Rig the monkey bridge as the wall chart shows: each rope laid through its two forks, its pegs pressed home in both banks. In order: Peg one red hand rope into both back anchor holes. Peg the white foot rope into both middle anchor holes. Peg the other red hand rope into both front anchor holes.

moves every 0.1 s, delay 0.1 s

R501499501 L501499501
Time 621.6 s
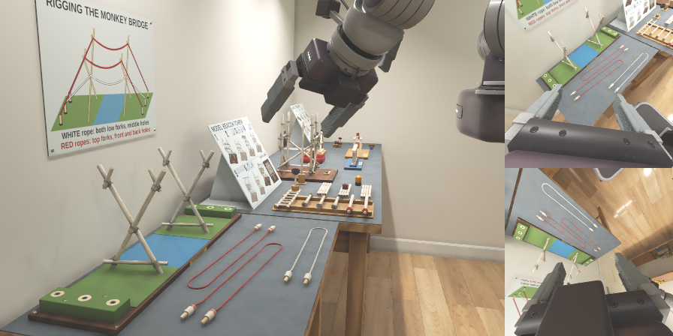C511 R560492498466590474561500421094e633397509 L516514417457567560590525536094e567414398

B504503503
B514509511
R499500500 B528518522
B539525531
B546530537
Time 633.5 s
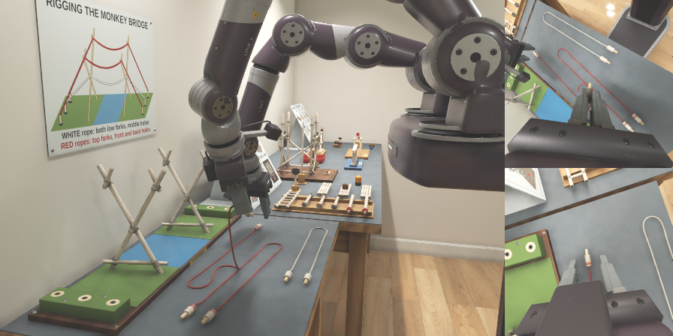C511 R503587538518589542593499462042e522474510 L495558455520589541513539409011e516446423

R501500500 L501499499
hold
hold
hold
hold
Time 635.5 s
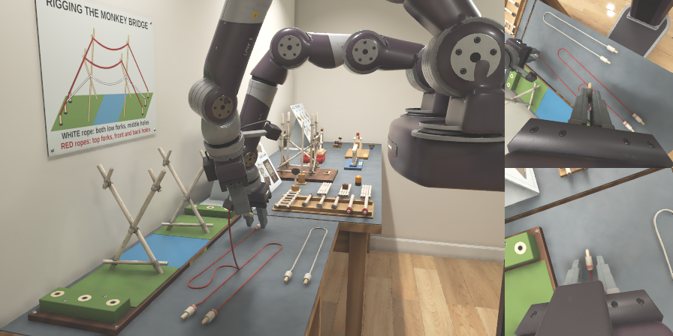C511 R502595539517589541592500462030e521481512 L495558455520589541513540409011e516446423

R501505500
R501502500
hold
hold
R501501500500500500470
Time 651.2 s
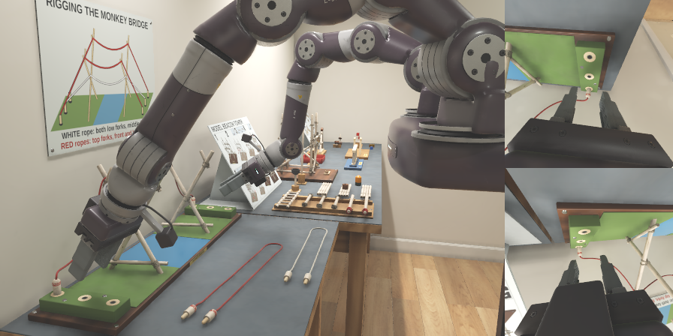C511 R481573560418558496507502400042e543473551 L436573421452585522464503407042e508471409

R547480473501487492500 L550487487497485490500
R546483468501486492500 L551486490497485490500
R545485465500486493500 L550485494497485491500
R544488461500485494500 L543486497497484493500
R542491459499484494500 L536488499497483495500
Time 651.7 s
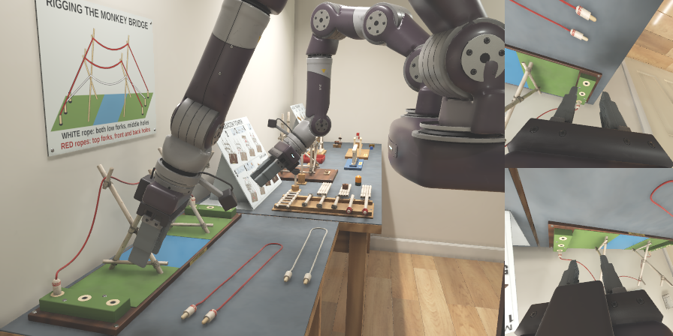C511 R505565544429567480529502404042e553457551 L460566417461592506490503400042e517453412

R540494456499484494500 L529490501497483496500
R539496454498484495500 L525490502497483497500
R538497452498483495500 L523490503498482498500
R536498451497482496500e497497497 L523490504498482498500e505492508
R533500450497481497500 L523489506498482499500
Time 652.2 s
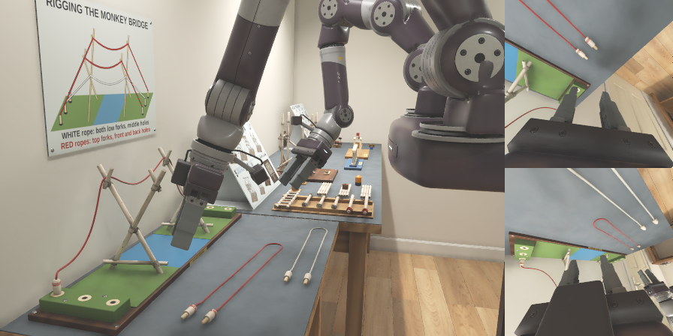C511 R525563521444572460555497416042e555452548 L473561419466594491522499402042e523445419

R528501450497481497500 L522488507497482499500
R522504449497480498500 L522488508497482500500
R516505450497480499500 L522488509498483500500
R510508451497480501500 L522488509499483501500
R504510453497481502500 L522487509499482501500
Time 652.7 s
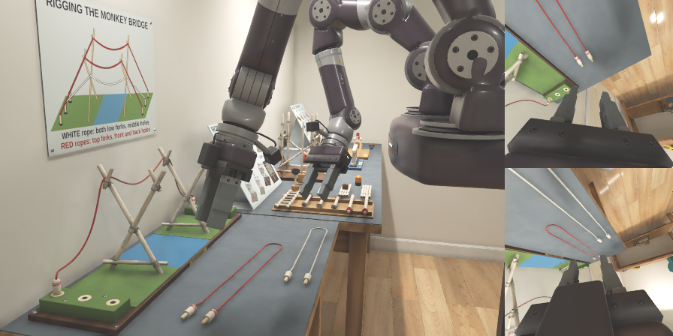C511 R535565496462571441579492440042e545457539 L484554423471593478551496414042e529439426

R497512453497481504500 L522487509498482501500
R493513454497481505500 L522487510498482502500
R492515456498481506500 L523487510498483502500
R493517459498483506500 L523487510499483502500
R493519464498489506500 L523487510499482502500
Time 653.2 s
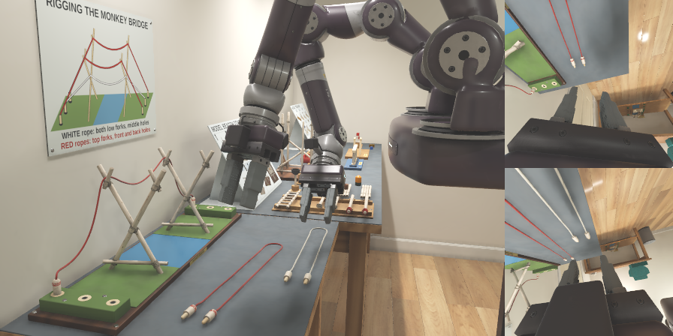C511 R532573473479567428595497469042e532467519 L495548428476591467575496434042e536434432

R492521469498495504500 L523487510499482502500
R494524475498498502500e500527473 L523486510499482502500e507496505
R495524481 L523486511499482502500
R497519487e508519484 L523487510499483502500e505497504
R498512491e507512488 L520488510499484502500
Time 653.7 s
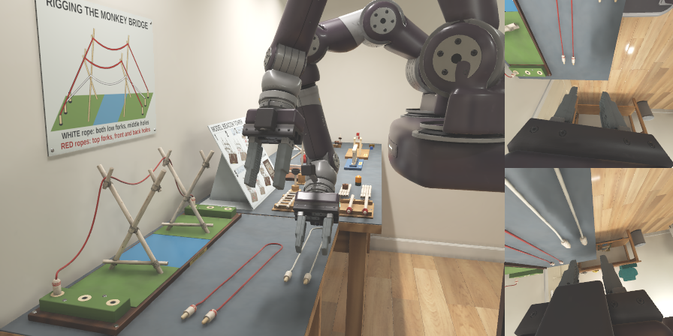C511 R528585461480564426597499474042e531480506 L506541434484590459592499461042e543430436

R500507495 L515492507499488501500
R500503498 L510494504499492501500
L505497502499495500500
hold
hold
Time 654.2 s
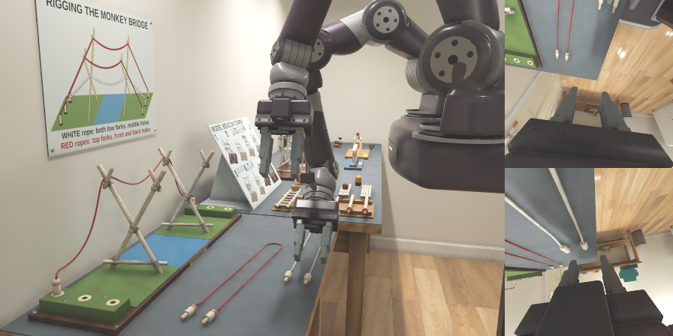C511 R528587460480564426596499474042e532482504 L511539436489589456597499474042e545429437

hold
R500504499500501501487
R499509499501501501500
R498512499
R498513500
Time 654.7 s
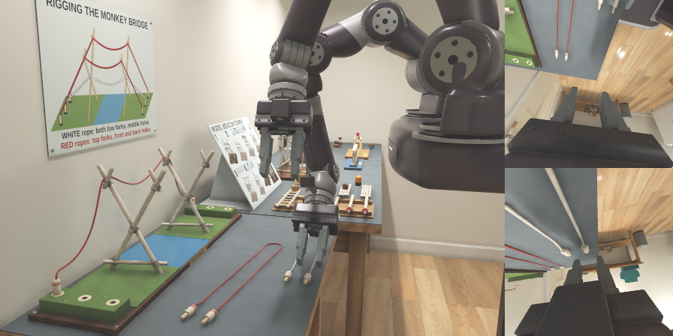C511 R527590459479564426596500473029e531485503 L511539436489589456597499474042e545429437

R499513500500501501500
R500511500
R501508500
R501505500
hold
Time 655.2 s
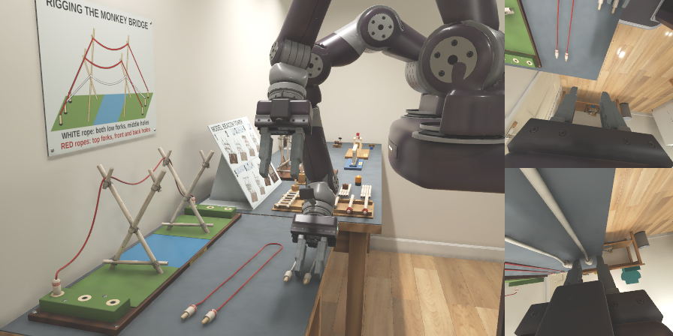C511 R527595459478564426596501472029e531490503 L511539436489589456597499474042e545429437

hold
R501501500501500500471
hold
hold
R499501500500500500500
hold
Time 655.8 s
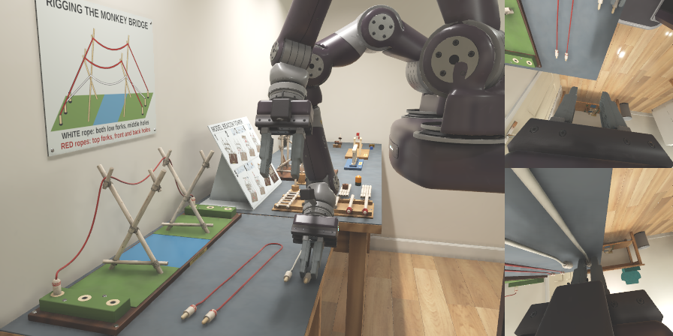C511 R527595459478564426596501472011e531490503 L511539436489589456597499474042e545430437

hold
hold
R499495500
R500488501
R501478503501499501500
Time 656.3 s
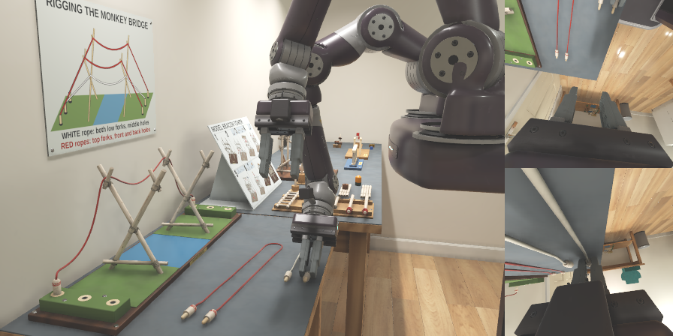C511 R527593459478564427596501472011e531488503 L511539436489589456597499474042e545430437

R502472508501497501500
R503474518504493504500
R504479528507489507500
R503483536509487509500
R503484540510486510500
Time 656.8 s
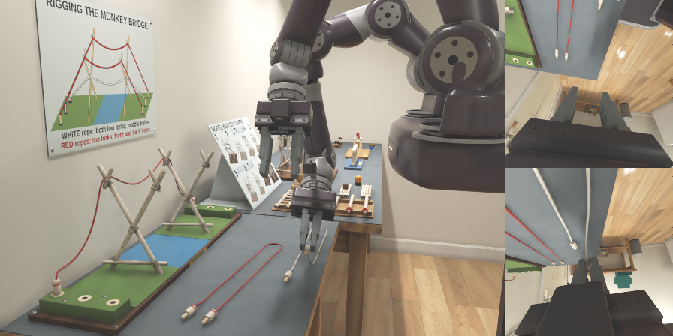C511 R528582470481569430598512485011e535473513 L511539436489589456597499474042e545429437

R503485542511487510500
R503485542511487510500 L501500500
R503486541511487510500 L503506504
R502486541511488511500 L504514511
R502486540511488511500 L506525521
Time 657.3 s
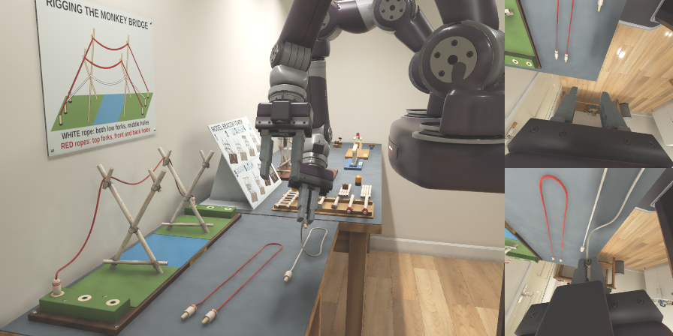C511 R529574492481577439594531511011e543461527 L511542438489589456597499474042e544431440

R502485540511488510500 L509535528
R502485540511488510500 L510540532
R501486540511488510500 L511542534
R502486540512488509500 L511543534
R502486540513488509500 L511543533
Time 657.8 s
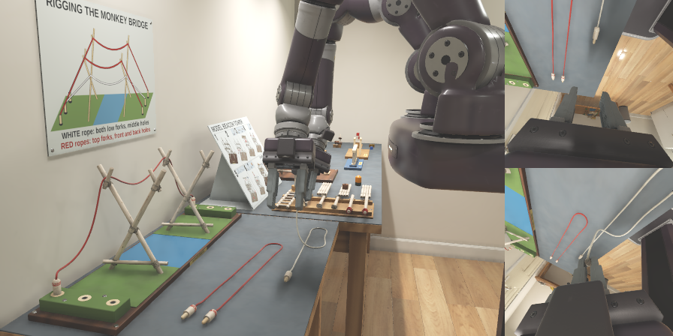C511 R529567513478584451582543536011e553450535 L516562455489589455597499474042e540449458

R502485539513488509500 L510543530
R502485538512488509500 L509542526
R501486537512488508500 L506539517
R501487536512489507500 L503534508
R501489528510491505500 L501524502
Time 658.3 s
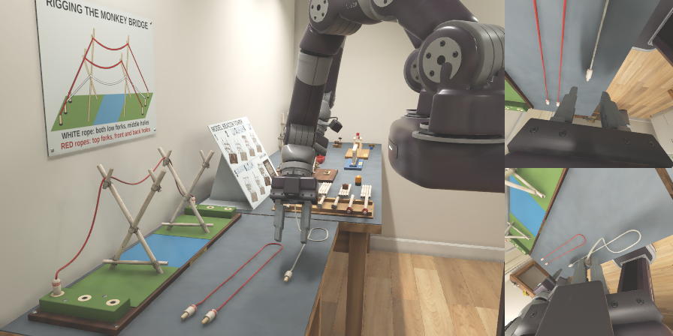C511 R529560533473589464565545561011e563443538 L519582466489589455597499474042e539468470

R501492519507494504500 L501515499501501501500
R501495509 L501508499
Re501499502 L501504499e502505497
L500501499501500500500
L500499499
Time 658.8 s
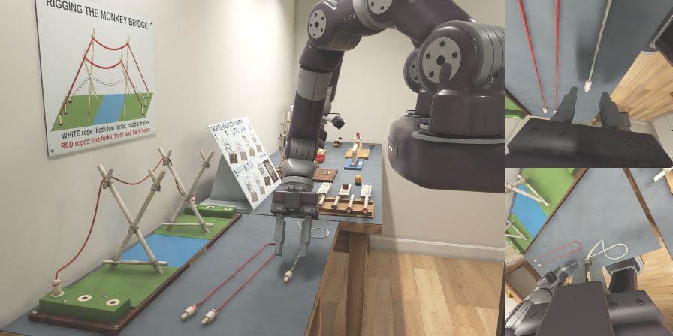C511 R530558538471590467560543567011e565442539 L519587466488589456596499473042e539472470

R500499499
hold
hold
R501499499
hold
R501499498 L500500498
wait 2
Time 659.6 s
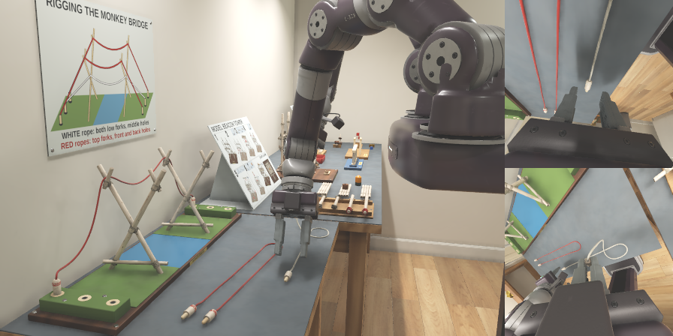C511 R530558538471590467560543567011e565442539 L519587466488589456596499474042e539472470

L501499499
hold
L500502497500500500488
L498507494
L498511492501501501500
L498514492
L499514494
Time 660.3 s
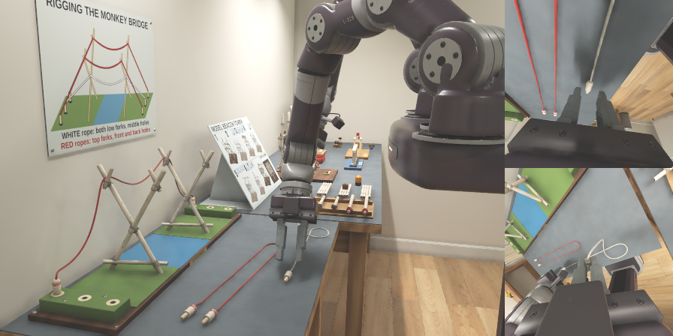C511 R530558538471590467560543567011e565442539 L518591464488589456596500473030e538476469

L499513496
L500511498
L500508499
L501504499
hold
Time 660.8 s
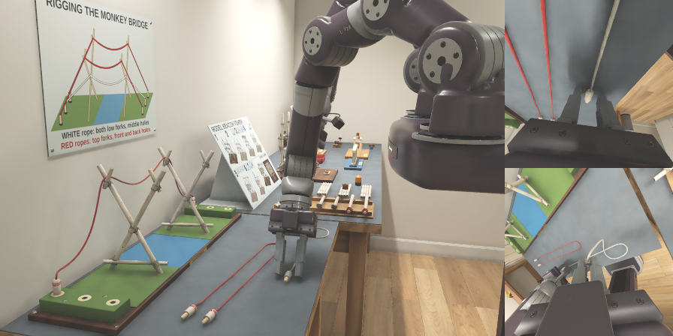C511 R530558538471590467560543567011e565442539 L518596463487589456596500473030e537480470

hold
hold
L501501499500500500469
hold
hold
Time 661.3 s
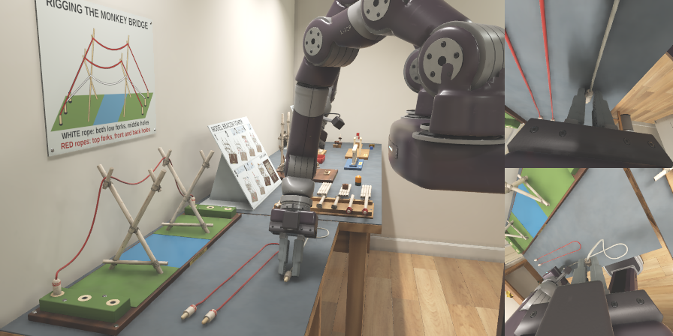C511 R530558538471590467560543567011e565442539 L518596463487589456596501473011e537480470

hold
hold
hold
R501497499500499501500 L500495498
R502495500501498502500 L500487498
R505490501501497502500 L499476495501500501500
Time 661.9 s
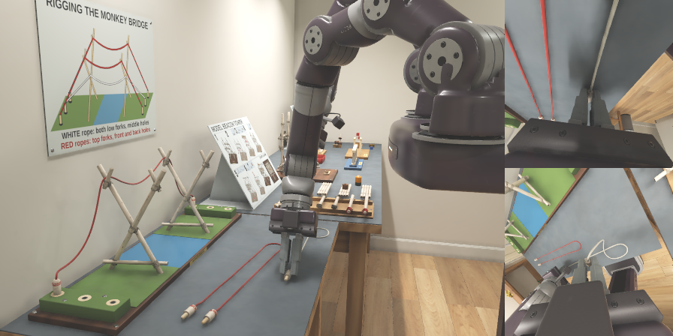C511 R530557538471590467559544568011e565441538 L518594463487589457596501473011e537478469

R508486501502496502500 L498467489502498502500
R508485502503496503500 L495463477503492503500
R507486501503495503500 L493462466503487504500
R506487501503495503500 L491462459503485505500
R506487502503495502500 L491462456503484505500
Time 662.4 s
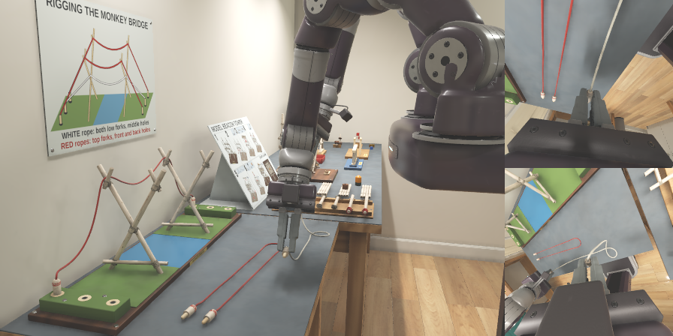C511 R533550540468590469551544574011e571436536 L515576451488591460599508487011e536458457

R507486502503495502500 L491463456504484505500
R507485502503495503500 L491463456504485506500
R507485502503495503500 L490463456504485507500
R507485502504495502500 L490463456504484508500
R505485503504495502500 L489463457505484509500
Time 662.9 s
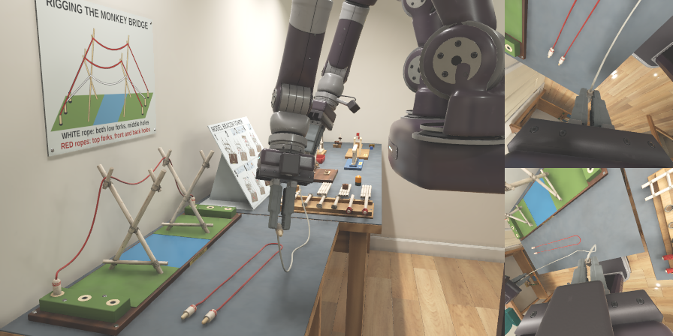C511 R536543541467590471542541581011e576431532 L510558429488593466597518516011e537440435

R504485503504495503500 L489463457505485510500
R503485503503496503500 L488463460505486512500
R503484504504496503500 L487463463505486513500e526476470
R501482505504496504500 L485464468505487514500
R498479507505495505500 L482464473506488515500
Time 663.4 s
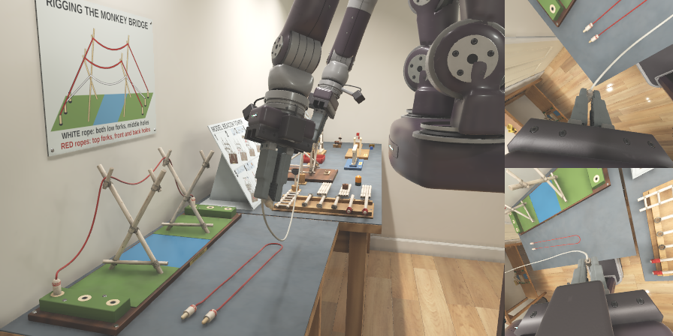C511 R538535543464590475533538587011e581425528 L503539409476593472584534542011e550426417

R494476508506495505500 L479463479506489516500
R490472510507496505500 L477462484507491516500
R485469511507496506500 L474464490508493517500
R481469512507495508500 L472466495509494517500
R476471514507495508500 L469469500510495516500
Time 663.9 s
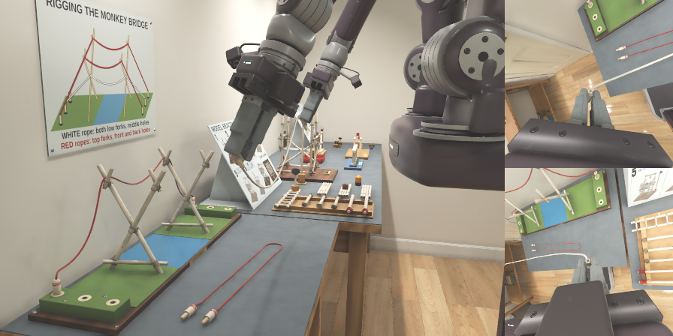C511 R531521549456588482522530593011e586420521 L491521402454586480564548559011e564420411

R471475514507496507500 L466473504511496515500
R466480515507496507500 L462478507513497515500
R463485515507495507500e495502502 L460484509515498513500e485501498
R460490514507495506500e485507510 L458490511516499512500
R458495514506496506500e481508512 L457495513517499510500
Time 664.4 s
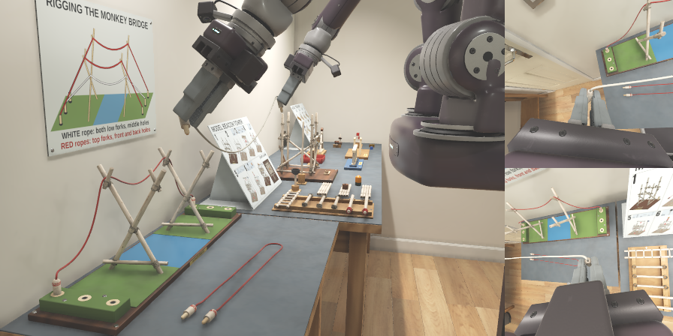C511 R514511556448584488510520597011e581421522 L471511406436576497550545574011e559421409

R457498514506497506500 L456496514518499510500
R457499514507497506500 L457497514519499509500
R458500512507497506500 L458498513519499509500
R459500512507497506500 L458498513518499509500
R460500513507497506500 L459499513518499509500
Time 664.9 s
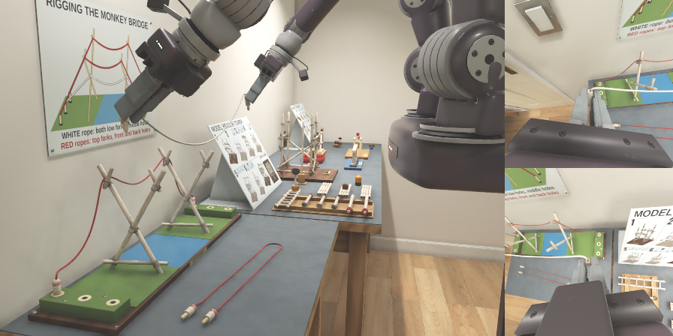C511 R491511563441580494503510599011e570428528 L448510414425563518543526587011e544429407

R461501513507497507500 L461500513519500509500
R465504511506498507500 L465503512519500509500
R469509508506498506500 L470508511518500508500
R476515505505498503500 L478514510514501505500
R483522502 L485521509509502501500
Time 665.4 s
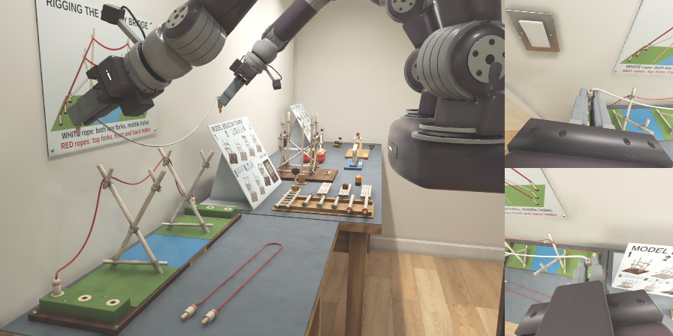C511 R473515567434575499497499600011e559436533 L431513420418546535541503591011e530441405

R490528500 L492527508504502500500
R495532498 L498532507
R499535496 L502535506
R500536495 L504537505
R500539496 L504540506
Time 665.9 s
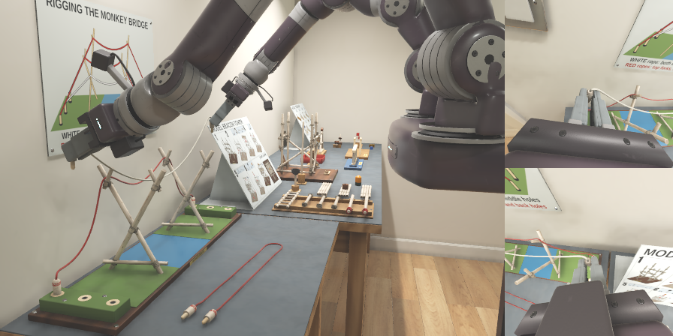C511 R470531566434575499497499600011e553446535 L428530423419544538543500590011e522453405

R500542497 L504542508
R500546497 L504546511
R501549498 L505549513
R501552498 L505552514500500500500
R501553499 L506553514
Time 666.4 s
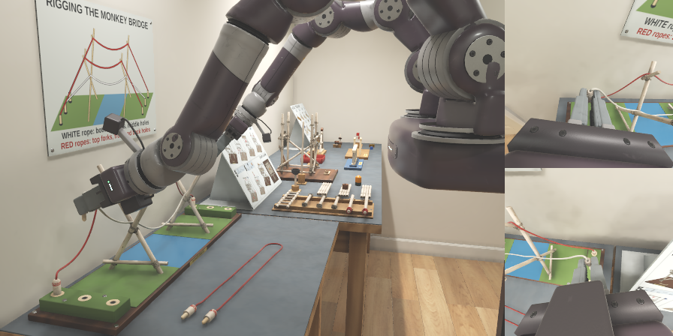C511 R469556565434575499497499600011e548464538 L429554429419544538543500590011e515471408

R500552499 L505552514
R501547499 L505548513
R501536499 L505537510
R501524499 L504524507
R501512499 L503512504
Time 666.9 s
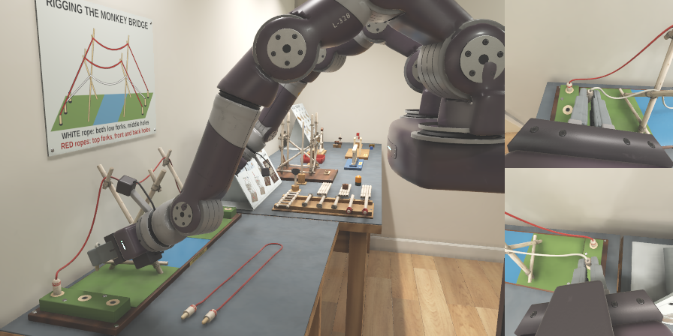C511 R468577565434575499497499600011e546483540 L431576435419544538543500591011e511490411

R502505499 L502505501
hold
hold
L501499500
hold
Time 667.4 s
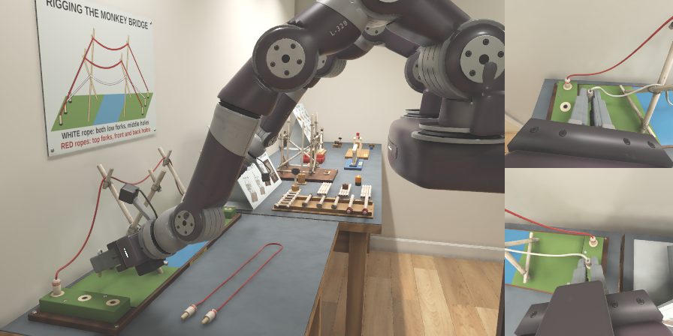C511 R468579565434575500498499600011e546484539 L431577435419544538542500591011e511491412

R501499500
hold
L501499500
hold
hold
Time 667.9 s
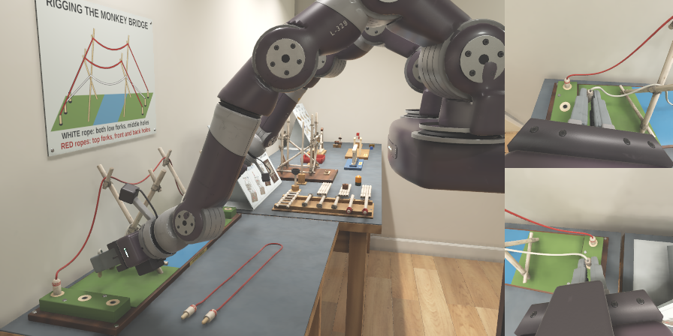C511 R468579565434575499498499600011e546484540 L431577435419544538542500591011e511491412

hold
R500500499 L498501489
R499501499499500500500 L495503479
R499502499 L494504475501501500500
R499502499499500500500 L494504478
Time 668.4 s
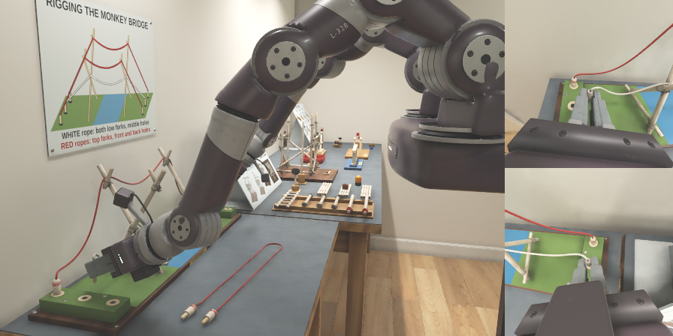C511 R468580565434575499497499600011e545485540 L429578429419544539543500590011e510493407

R500504499 L496505486
R501504499 L499504493
R501505500 L501504498
R501506500 L501505499
R501506500 L501507500
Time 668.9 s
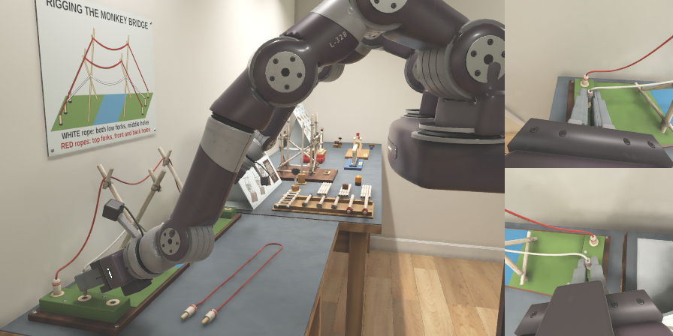C511 R468583565434575498497500600011e545488540 L428581425419544539543499590011e509497404

R501505500 L501507500
R501504499
hold
L502501500500500500500
hold
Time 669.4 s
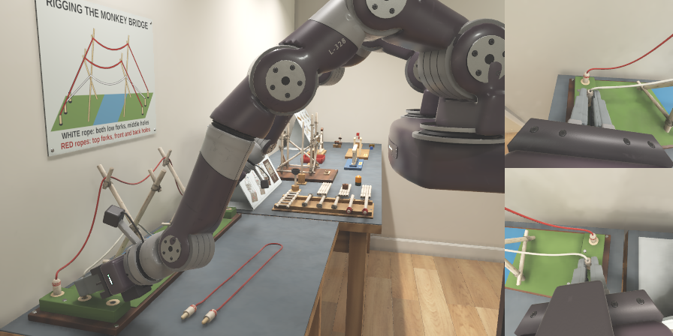C511 R468584565434575498498500600011e545489540 L428583425419543539543500590011e509499404

hold
R501504499 L502505500
R501508499 L502509500
R501510499 L501511501
R501513500 L501512501
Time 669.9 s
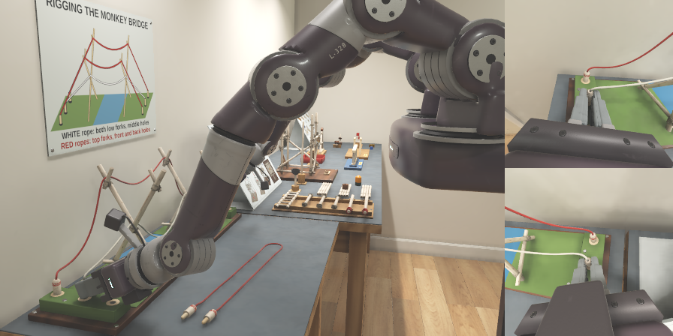C511 R467585565433574498497500600011e545491540 L428584425418542540543500590011e509501404

R501514500 L501512501
R502515500500500498500 L501510501
R502515499
hold
R500510499
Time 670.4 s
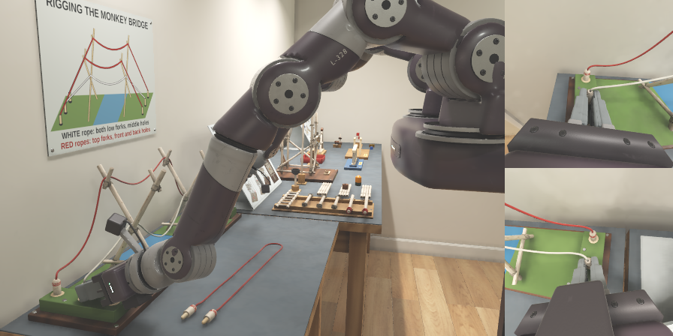C511 R468587565432573498497500600011e545494540 L428585425418541540543500590011e509503404

R500509499
hold
hold
R500506499 L502507501
R500502499500500497519 L502503501499500497519
R500500499 L502501501
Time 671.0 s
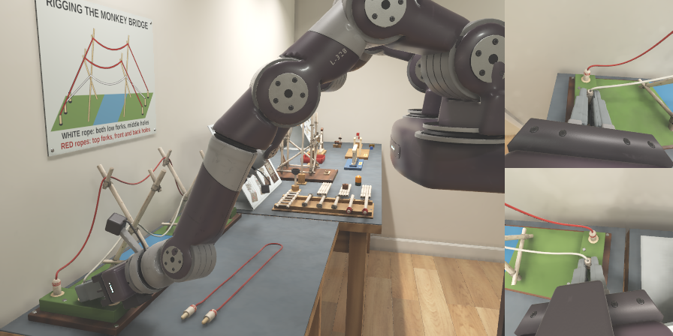C511 R468587565433574498497500600011e545493540 L428585425418542539543500590016e509502404

hold
hold
hold
hold
hold
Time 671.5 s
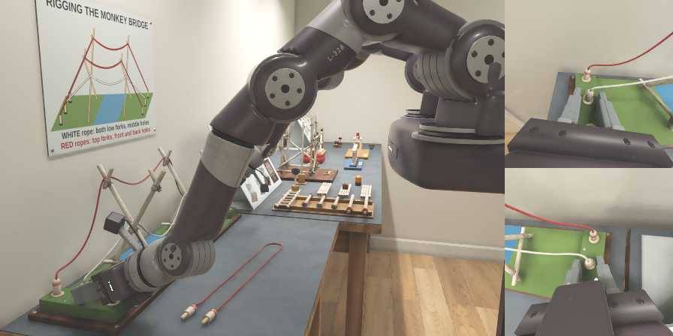C511 R468587565434575498497500600030e545492540 L428585425419543539543499590030e509501404

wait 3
R501499501
hold
hold
R501500500
hold
R502498500500500500504 L502500500500500500503
R505494500 L505499499
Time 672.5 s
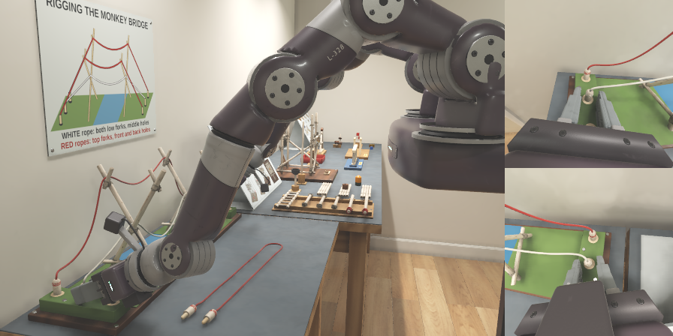C511 R468587565434575498497500600034e545492540 L428585425419543539543499590031e509501404

R511488499499500500508 L509496497499500499508
R519483497497501498500 L515492494
R525479495494503495500 L519488492498501499503
R530479490490506494500 L523486491495503497500
R532481486487509493500 L525485492492505496500
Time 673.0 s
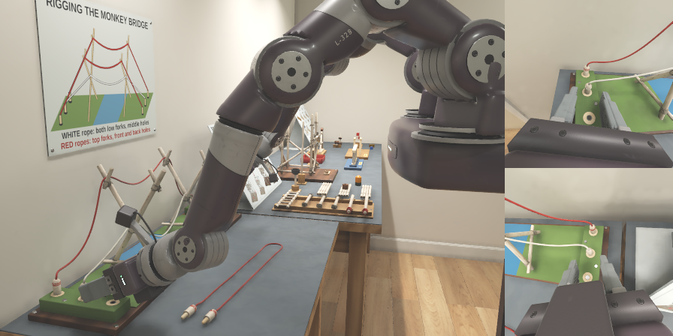C511 R477578563438578495502508600042e549479541 L436582422420547538544502590042e512493402

R533482483485511493500 L527483493490507495500
R533482482485512492500 L527482493488508495500
R531483479485512492500 L527480493487508495500
R528485475485511492500 L528480494487508495500
R523487471485511493500 L527479494488508496500
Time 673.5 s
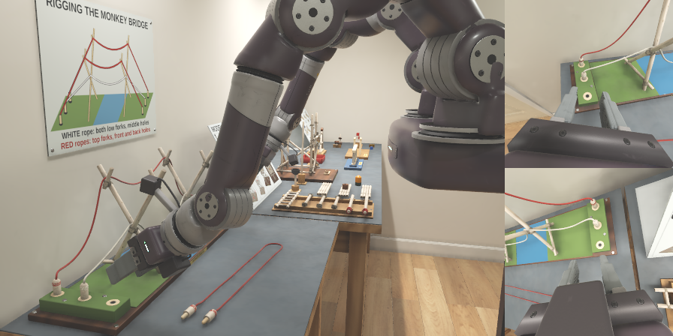C511 R493569554446583486525531592042e554463539 L450572418429561536556516581042e518474401

R519489468485512493500 L525479493488508496500
R514491466485512492500 L522480493487508496500
R511492463485511492500 L518481494487508496500
R508494460485511492500 L513487496487509497500
R505496458485511492500 L509491497487509497500
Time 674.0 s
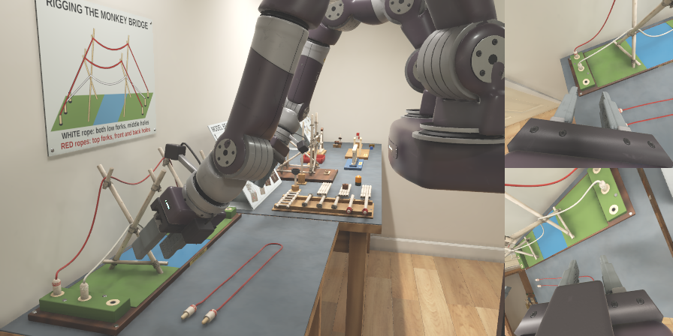C511 R500565536453585475548548574042e554454533 L460563416438572531568529567042e526460402

R503497456485511491500 L507493497487508497500
R502496455485511491500 L506492497487508497500
R502497454485511491500 L506492497487508497500
R501497454486510492500 L506492497487508497500
R500498455486510491500 L507493497487508497500
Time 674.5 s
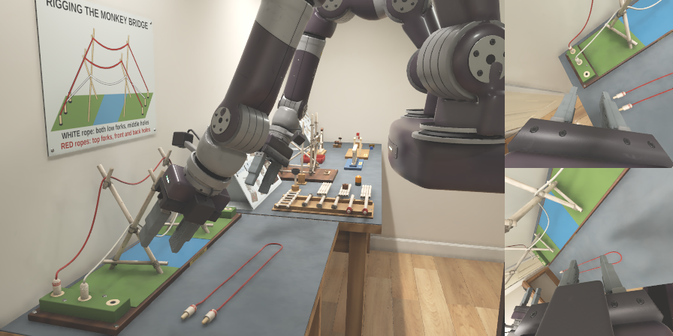C511 R501564513461584463568554549042e549452524 L463560414446581521578539549042e529453405

R499499455486511490500 L506492497487508497500
R498500455486511490500 L507492497487508497500
R497501454487511490500 L506492497488508497500
R496502453487511490500 L506491497488508497500
R494503452487511490500 L506491497487509497500
